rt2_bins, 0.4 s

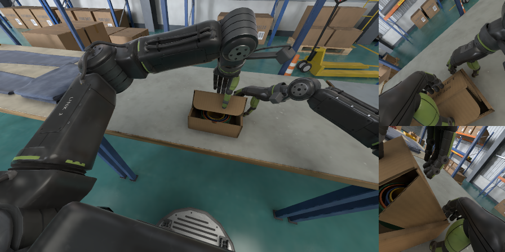R 577 -87 47, 5 30 -95, 65 72 27, 60, tips 15 9 124, 21 84 125, 4 84 125, -12 85 122, -27 87 109. L 491 -14 145, -6 0 -100, -100 0 6, 66, tips 15 -5 124, 21 -86 125, 4 -86 125, -12 -87 121, -27 -88 109. Base. Head 14 48. Camera 98 18 413, 65 16 -74, 24 -97 0

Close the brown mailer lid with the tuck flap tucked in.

0 128 128 128 128 128 128 95 128 128 128 128 128 128 128 128 128 128 128 128 128 128 128 138 128 110 127 120 129 115 129 126 128 128 128 128 128 128 128 128 128 128 128 128 128 128 128 128 128 128
